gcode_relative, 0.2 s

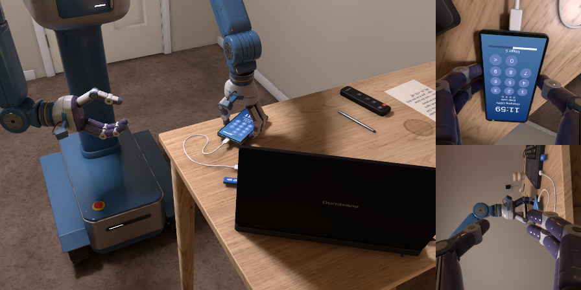R 582 -34 125, 44 90 4, 0 4 -100, 50, tips 0 -34 145, 12 33 146, -12 33 146. L 631 275 26, -2 6 -100, -86 -51 -2, 69, tips 0 46 146, 12 -40 147, -12 -41 147. Camera 1412 -195 705, -69 35 -63, 44 90 3

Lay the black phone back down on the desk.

T1 G91 G1 X0.0 Y0.0 Z0.0 A0.0 B0.0 C0.0 S50.0
T2 G91 G1 X-0.7 Y0.1 Z-5.8 A0.0 B0.0 C0.0 S54.4
